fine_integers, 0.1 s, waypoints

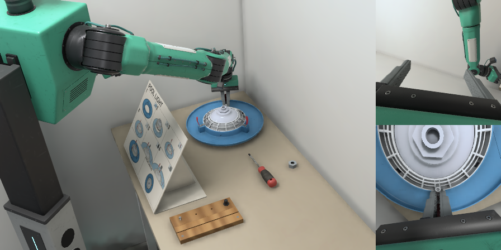R 713 -281 46, 0 0 -100, -45 89 0, 7. L 412 -59 407, 57 -78 27, 14 -23 -96, 110. Base. Camera -864 -1083 1202, 69 44 -58, 47 -88 -10
71286,-28101,4569,-7311,30533,-11,697,41164,-5888,40702,-5327,15699,-20754,11000,0,0,0

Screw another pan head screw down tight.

71210,-28008,4432,-3003,31260,7,17,41244,-5922,40692,-5283,15736,-20771,11000,-12,-6,-5
